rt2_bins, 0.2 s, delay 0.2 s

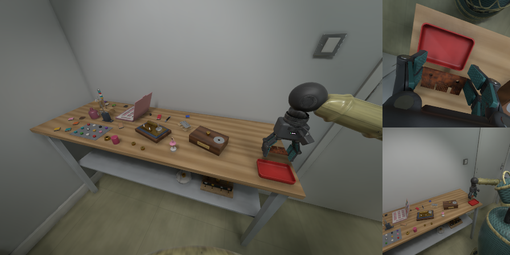R 491 -359 93, 0 0 -100, 30 96 0, 79. Head -2 35. Camera 138 -4 468, 82 -2 -57, -3 -100 0

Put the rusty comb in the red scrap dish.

0 116 128 113 128 128 128 96 128 128
